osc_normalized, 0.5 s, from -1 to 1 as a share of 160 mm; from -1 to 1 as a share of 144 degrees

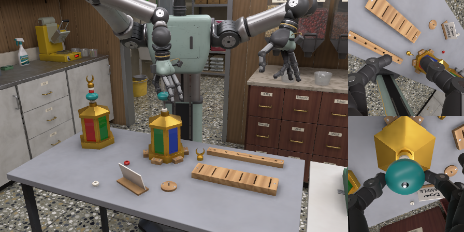R 405 -34 1117, 1 2 -100, 69 72 2, 49, tips 0 -36 145, 23 77 145, 0 31 146, -23 78 145. L 522 359 1243, 26 -35 -90, 23 -88 41, 40, tips 0 30 145, 23 -103 129, 0 -28 147, -23 -102 129. Base. Camera 1613 140 1489, -93 -10 -36, -10 99 -2

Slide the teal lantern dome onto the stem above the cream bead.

[-0.001, 0.002, -0.210, 0.000, 0.000, 0.000, 0.46, 0.000, 0.000, 0.000, 0.000, 0.000, 0.000, 0.000, 0.000, 0.000, 0.000, 0.000, 0.000, 0.000, 0.000, 0.000, 0.000, 0.000, 0.000, 0.36, 0.000, 0.000, 0.000, 0.000, 0.000, 0.000, 0.000, 0.000, 0.000, 0.000, 0.000, 0.000, 0.000, 0.000, 0.000]
